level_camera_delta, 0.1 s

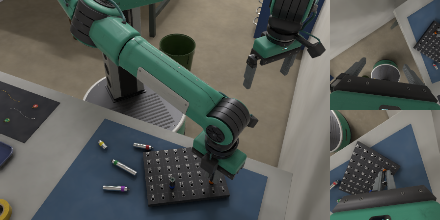R 126 676 387, 1 100 0, 75 -1 -66, 12. L 271 550 605, 0 100 0, -90 0 -44, 110. Camera 729, 1 75 66, 100 -1 0

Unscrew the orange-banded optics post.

R501500500499441500488 L500500500
